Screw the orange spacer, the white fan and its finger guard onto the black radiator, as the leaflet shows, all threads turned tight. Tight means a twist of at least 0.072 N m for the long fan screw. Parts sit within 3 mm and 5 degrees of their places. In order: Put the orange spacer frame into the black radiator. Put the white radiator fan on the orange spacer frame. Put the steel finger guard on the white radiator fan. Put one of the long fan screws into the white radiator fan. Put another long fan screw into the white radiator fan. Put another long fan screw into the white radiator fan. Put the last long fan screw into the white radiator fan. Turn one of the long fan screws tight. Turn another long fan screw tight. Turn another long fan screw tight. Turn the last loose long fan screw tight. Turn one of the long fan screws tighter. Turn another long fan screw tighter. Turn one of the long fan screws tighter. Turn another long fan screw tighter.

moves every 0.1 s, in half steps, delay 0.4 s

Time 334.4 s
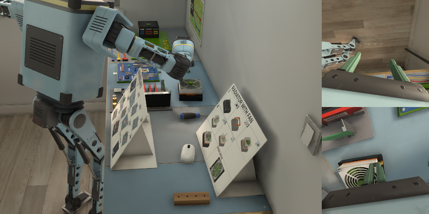C532 R534741710501600502491499600008e524686631 L344696766498600500520500598082e274650738

hold
hold
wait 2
R500502500
R500502500500496500500
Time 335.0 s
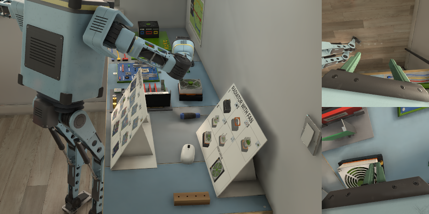C532 R534741710501600502491499600008e524686631 L344696766498600500520500598082e274650738

R498504499497464501500
R495506496497424501500
R498502489500402500500
R501496479502394501500
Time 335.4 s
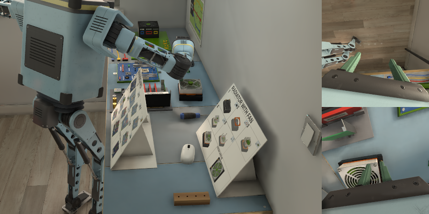C532 R534741710501600502491499600026e524686631 L344696766498600500520500598082e274650738

R505492468500394500500
R501492460500396500500
R501494454500396500500
R501496454500396500500
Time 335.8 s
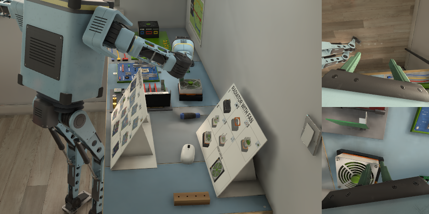C532 R533741709501600500446500584026e525684631 L344696766498600500520500598082e274650738

R503496455500396500500
R501496454500396500500
R501496454500396500500
R501496454500396500500
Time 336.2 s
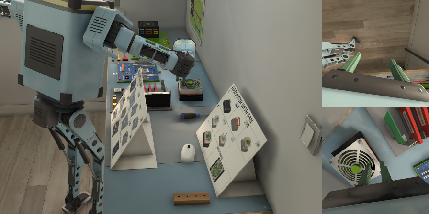C532 R533740702501600500405501530026e528679622 L344696766498600500520500598082e274650738

R501500462500396500500
R500506470500396500500
R500512481499396502500
R500512494500398500500
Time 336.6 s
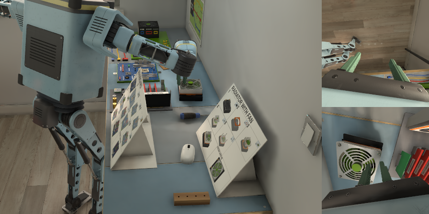C532 R534739690502600501417502444026e529673613 L344696766498600500520500598082e274650738

R500506500500430500500
hold
R500500500498496499500
hold
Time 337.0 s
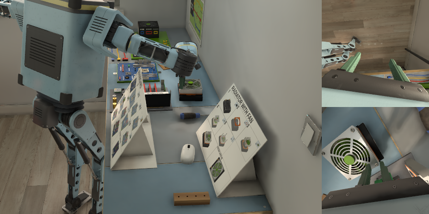C532 R534740683501600501481501402026e529670607 L344696766498600500520500598082e274650738

R500500500500500500500
hold
hold
Re503490503
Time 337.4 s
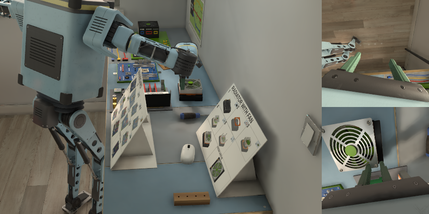C532 R534741683501600501512501401026e529670607 L344696766498600500520500598082e274650738

Re507480505
Re508476507
Re506478506
Re506476506
R500502500e506476506
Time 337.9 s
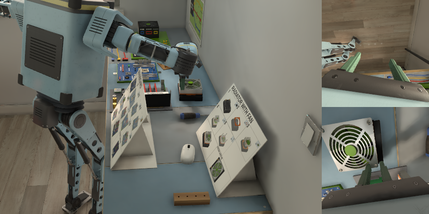C532 R534741683501600501512501401026e529669607 L344696766498600500520500598082e274650738

Re506478506
Re506476508
Re506476508
R499498502e506476508
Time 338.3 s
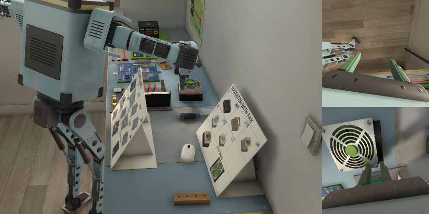C532 R534741683501600501512501401026e530664608 L344696766498600500520500598082e274650738

Re505478510
hold
hold
hold
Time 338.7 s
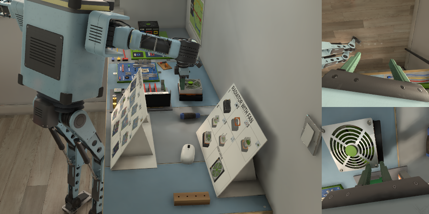C532 R534741683501600501512500401026e532658610 L344696766498600500520500598082e274650738

hold
R498502499500500500474
R497504497500508500500e502494501
R497504497500546500500
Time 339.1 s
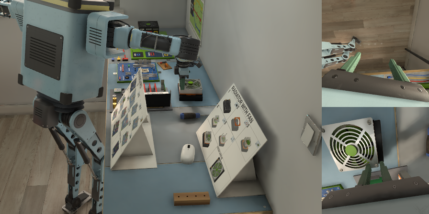C532 R534741683501600500512500401026e532656612 L344696766498600500520500598082e274650738

R497502501502588501500
R499502502502608501500
R500500500500496500500
hold
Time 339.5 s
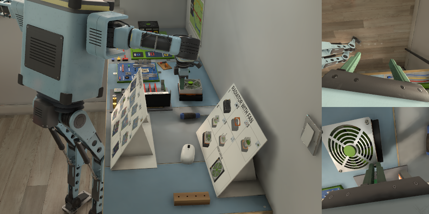C532 R534741683501600500505500400008e532655612 L344696766498600500520500598082e274650738

hold
R502500501500498500500
hold
R500500500500500500510
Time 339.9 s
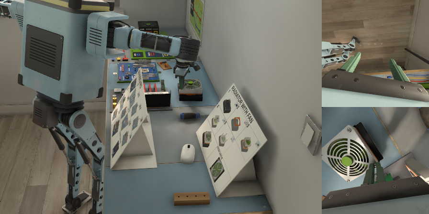C532 R534741683501600501470501405008e532656611 L344696766498600500520500598082e274651738

R500504500500500500507
R500508500
R500510500
R500514500
R500516500
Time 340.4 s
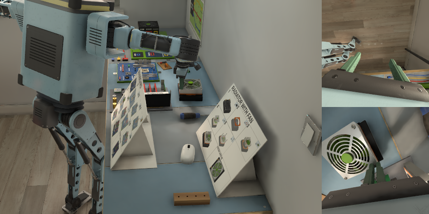C532 R534741683501600501481501402008e532656611 L344696766498600500520500598082e274651738

hold
hold
R501516498500546500485
R501516498500594500500e501502504
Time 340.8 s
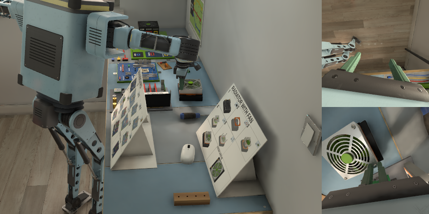C532 R534741683501600501481501402015e532656611 L344696766499600500520500598082e274650738

R500516500499610502500
R497516501501612503500
R497516501502612501500
R497516501502604501500
R499516502502566501500
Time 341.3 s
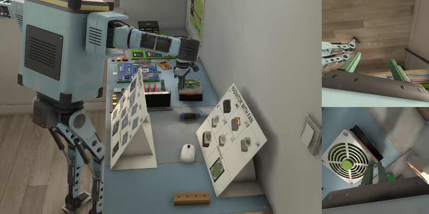C532 R534741683502600501458502409015e532656611 L344696766498600500520500598082e274650738

R499516502500524500500
R499516502500506500500
hold
hold
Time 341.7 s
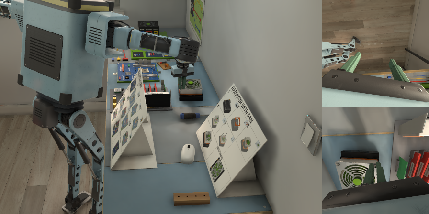C532 R534741683502600501403502478008e532657611 L344696766498600500520500598082e274650738

hold
R502502501
hold
hold
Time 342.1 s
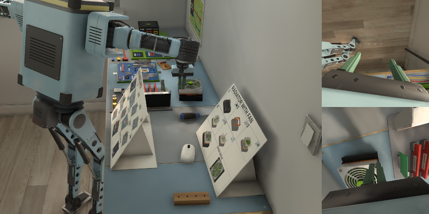C532 R534741683502600501401502488008e532657611 L344696766499600500520500598082e274650738

hold
R500500500
hold
hold
hold
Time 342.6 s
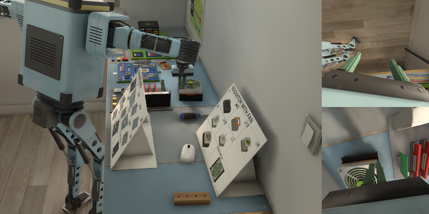C532 R534741683501600500401501488008e532657610 L344696766498600500520500598082e274651738

R500500500500500500510
R500500500500500500506
hold
hold
hold
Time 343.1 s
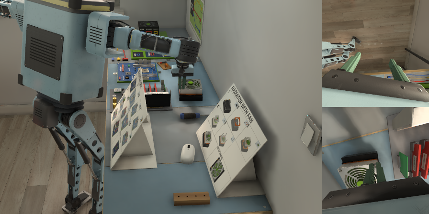C532 R534741683502600501401502488008e532657610 L344696766498600500520500598082e274651738

hold
R500508500500546500486
R500516500500592500500
R501516503500610500500
R502516501500612500500
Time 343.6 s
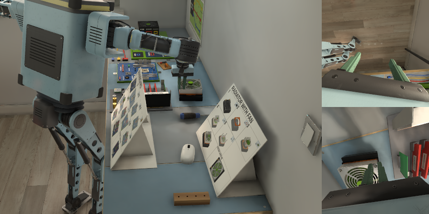C532 R534741683502600501401502488014e532657610 L344696766498600500520500598082e274651738

R502516501502612501500e499506502
R502516501502604501500e501504503
R503516499500566500500
hold
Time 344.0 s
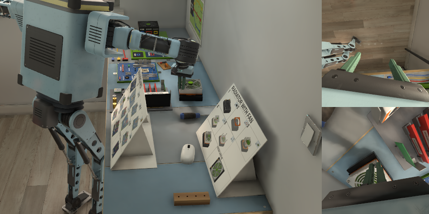C532 R533741683502600501409501542008e532658610 L344696766499600500520500598082e274650738

hold
hold
R502502501
hold
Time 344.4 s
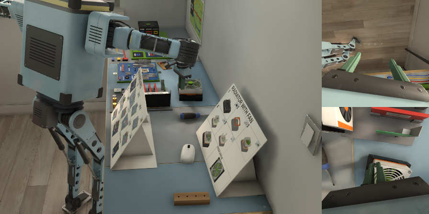C532 R534741683502600501456500590008e532659610 L344697766498600500520500598082e274651738

hold
hold
R500500500
hold
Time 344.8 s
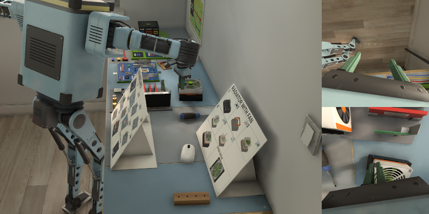C532 R534741683501600501458500591008e532659610 L344696766498600500520500598082e274651738

hold
hold
R500500500500500500510
R500500500500500500506
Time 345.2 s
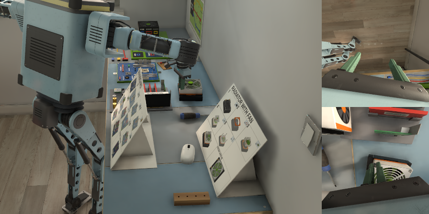C532 R534741683502600501458500591008e532659610 L344696766498600500520500598082e274651738

hold
hold
hold
hold
R500508500500546500486
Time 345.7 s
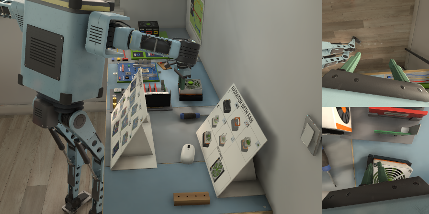C532 R534741683502600501458500591014e532659610 L344696766498600500520500598082e274651738

R501514498500590500500
R501516498499606502500
R499516497499610502500
R498516499500612500500e499506502
R498516499500606500500e501504503
R497516501501570503500
